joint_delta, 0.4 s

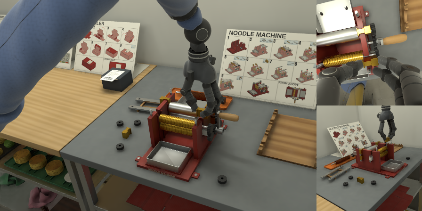R joints 16 132 -45 114 -52 28 -123, 364 -812 194, 0 0 -100, -73 -68 0, 27, tips 0 -25 176, 15 28 179, -15 20 176. Torso joints 661. Base. Camera -506 -666 760, 85 -1 -52, -7 -99 -11

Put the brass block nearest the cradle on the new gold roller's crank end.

R497487495503506484505485t500508498i500489497m500500500 B500500500
